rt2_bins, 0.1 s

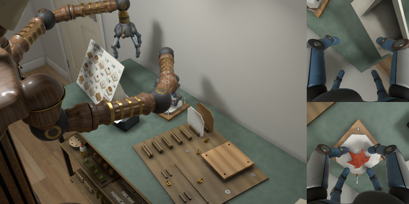R 820 -9 61, 0 0 -100, -9 100 0, 91, tips 0 -54 179, 55 0 179, 0 56 179, -54 0 179. L 822 338 237, 0 0 -100, -100 -6 0, 151, tips 0 85 179, 85 0 179, 0 -85 179, -85 0 179. Base. Camera -179 -1156 1193, 49 63 -60, 76 -64 -5

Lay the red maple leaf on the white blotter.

0 128 128 128 128 128 128 138 128 128 128 128 128 128 128 128 128 128 128 128 128 128 128 128 128 128 58 128 128 128 128 128 128 128 128 128 128 128 128 128 128 128
